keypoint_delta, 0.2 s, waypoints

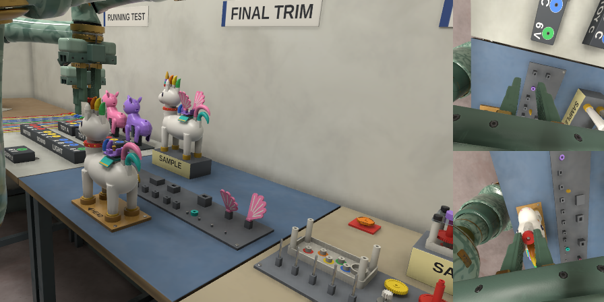R -302 104 787, 0 100 -1, 66 0 75, 18. L -401 174 1003, 0 100 0, 68 0 74, 25. Base. Camera 355, 2 25 97, 100 -8 0

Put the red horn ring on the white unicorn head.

R500503500512500512488500486 L500500500 B500500500
